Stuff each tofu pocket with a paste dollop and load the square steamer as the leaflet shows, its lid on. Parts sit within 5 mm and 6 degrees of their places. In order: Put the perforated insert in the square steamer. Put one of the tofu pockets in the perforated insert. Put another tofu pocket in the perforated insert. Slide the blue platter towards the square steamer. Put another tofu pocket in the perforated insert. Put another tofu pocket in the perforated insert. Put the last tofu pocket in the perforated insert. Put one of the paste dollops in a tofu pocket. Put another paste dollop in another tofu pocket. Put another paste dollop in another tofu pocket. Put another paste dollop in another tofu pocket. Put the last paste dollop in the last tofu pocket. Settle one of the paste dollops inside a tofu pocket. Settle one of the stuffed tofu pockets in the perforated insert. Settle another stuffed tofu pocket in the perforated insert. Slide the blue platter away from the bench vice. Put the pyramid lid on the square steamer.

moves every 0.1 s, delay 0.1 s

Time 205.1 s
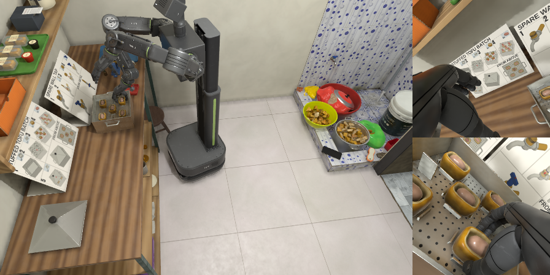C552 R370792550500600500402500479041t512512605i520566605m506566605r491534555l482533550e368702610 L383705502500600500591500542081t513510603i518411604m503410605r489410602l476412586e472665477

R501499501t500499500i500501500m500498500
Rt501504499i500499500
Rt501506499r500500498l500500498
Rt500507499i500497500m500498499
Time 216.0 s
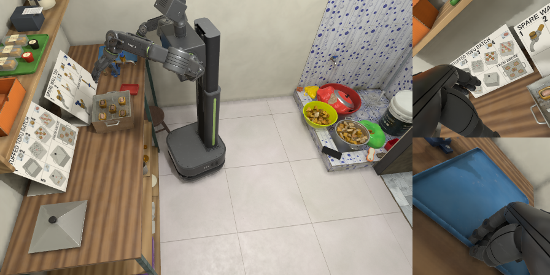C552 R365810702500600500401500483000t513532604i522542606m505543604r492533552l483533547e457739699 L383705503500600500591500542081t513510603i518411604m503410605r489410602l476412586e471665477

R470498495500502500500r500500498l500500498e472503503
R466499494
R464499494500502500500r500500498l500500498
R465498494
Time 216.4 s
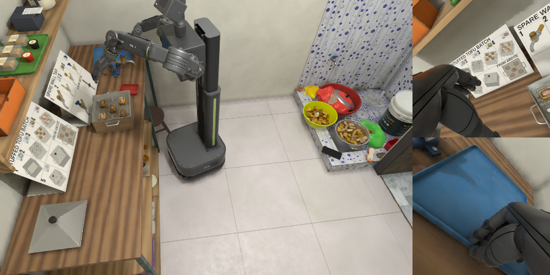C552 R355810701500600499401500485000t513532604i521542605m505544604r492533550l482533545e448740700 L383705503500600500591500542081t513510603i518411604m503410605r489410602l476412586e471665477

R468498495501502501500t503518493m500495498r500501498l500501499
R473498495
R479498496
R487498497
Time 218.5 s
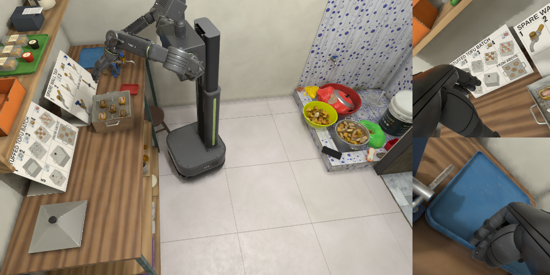C552 R332810680500600500400500501000t509532604i520541605m505543605r491536547l482535543e419731699 L383705503500600500591500542081t513510603i518411604m503410605r489410602l476412586e472665477

R471499522
R475499526m499493496
R478499528
R481499526
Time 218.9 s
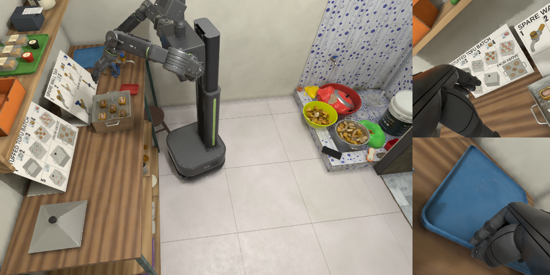C552 R322810685501600500400501501000t510533604i519541605m505545605r491536547l482535543e406724694 L383705502500600500591500542081t513510603i518411604m503410605r489410602l476412586e472665477

R484499523e483499489
R488499518e487503492 Le499501501
R491499513t510519492
hold
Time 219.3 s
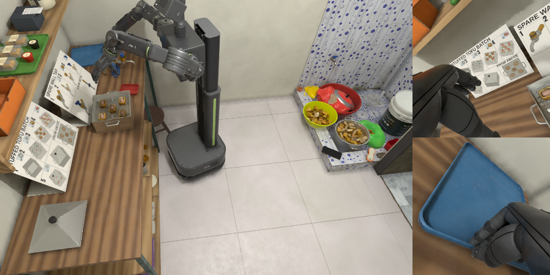C552 R316810694500600500400500501000t510533604i519541605m505545605r491536547l482535543e400724691 L383705503500600500591500542081t513510603i518411604m503410605r489410602l476412586e472666477

hold
R500499501
hold
hold
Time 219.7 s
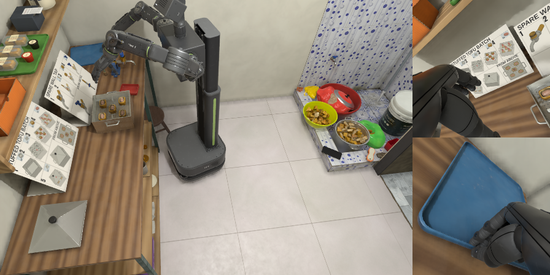C552 R314810695500600500400500501000t510533604i519541605m505545605r491536547l482535543e399724690 L383705503500600500591500542081t513510603i518411604m503410605r489410602l476412586e472666477

hold
hold
Rt511519492m500492496 Li501500500r500507501l500501501
Lm501500500r500532497l501517506
Li502500500m502500500r501553476l505544499
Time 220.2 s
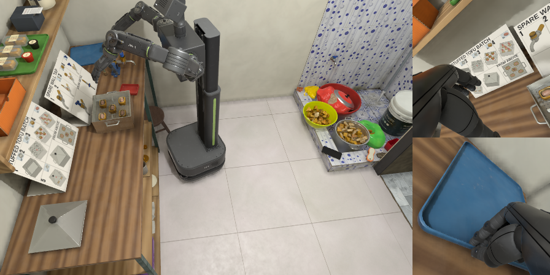C552 R314810696500600500400500501000t511533604i519541605m505545605r491536547l482535543e398724690 L383705503500600500591500542081t513510603i518411604m503410605r489415603l476413586e472666477

Lr502546460l506552476
Lr501523459l504535460
Lr501504476l501511469
Lr500500493l500499486
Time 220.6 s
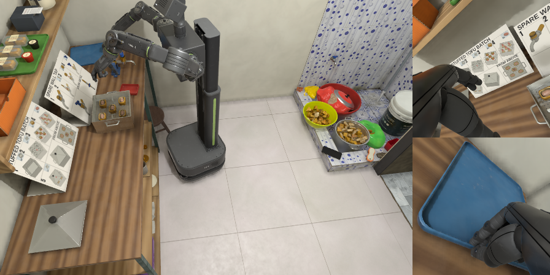C552 R314810696500600500400500501000t511533604i519541605m506545605r491536547l482535543e398724690 L383705503500600500591500542081t513510603i520411604m505410605r491467561l482468559e472666477

Rt511519492m498491495 Lr500500498l500500496
Rt506510497i499496498m499495498 Lr500500498l501500497
Rt499500500i500499500m501500500
Rt500499500i500501500m501501500
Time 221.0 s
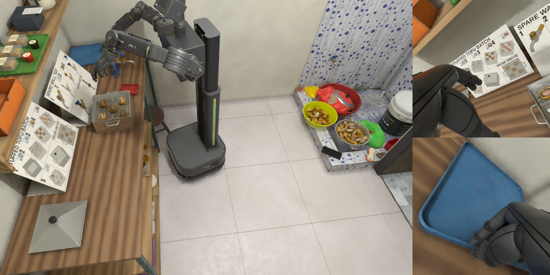C552 R314810696500600500400500501000t511532604i519541605m505545605r491536547l482535543e398724690 L383705503500600500591500542081t513511603i520411604m505410605r491467556l482467551e472666477

Rt501499500i500502501m501502500
Rt501498500i500502500m500502500
Rt501498500i499503500m500503500
Rt501492500i501513499m500508500r500500502l500499503
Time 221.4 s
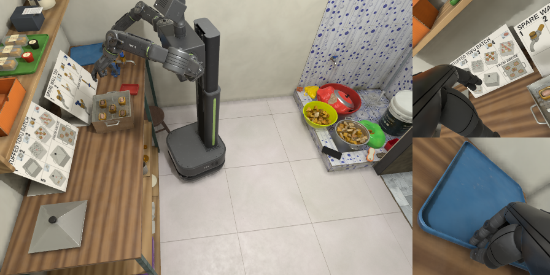C552 R314810696500600500400500501003t510530604i519543606m506547605r491536547l482535543e398724690 L383705503500600500591500542081t513511603i520411604m505410605r491467556l482467550e472666477

Rt501488500i500520500m500512500r500499503
Rt501491500i501515500r501498504l500498505
Rt501496500i500506500r500499505l500500503
Rt501499500m499502500r500500503l500500503
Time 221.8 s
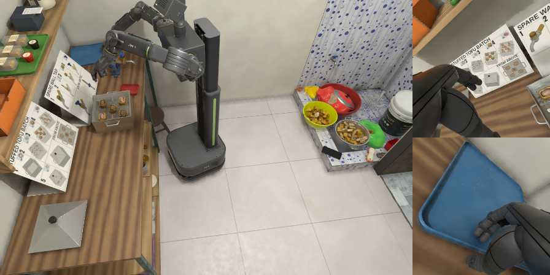C552 R314810696500600500400500501028t512519604i520560605m506559605r492534551l481533547e398724690 L383705503500600500591500542081t513511603i520411604m505410605r491467556l482467550e472666477

Rr500501503l501500501
R502494500r500500502l501500501 L502503495t500495501i500508501m500506500
R502487500l501500501 L502508487500498500500t500489501i500514501m500511500
R503477499 L502517475500497501500t500489501i500514500m500512500
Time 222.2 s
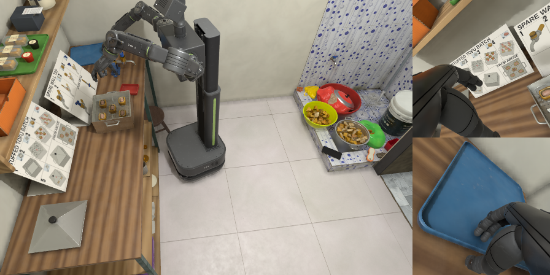C552 R314810696500600500400500501029t512519604i520560605m505560605r492534555l482533549e399724690 L383706502500600500591500542080t513508604i520416605m505414605r491467556l482467550e472666477

R505467498 L501526463500495501500t500488500i500511500m500512500
R509459497l500499501e527497516 L501534453499494501500t500489500i500505500m500511500
R514453497e532496516 L501539446499493501500t500495500i500504500m500505500e505530475
R519451497e535497516 L501541442499492502500i500501500m500501500
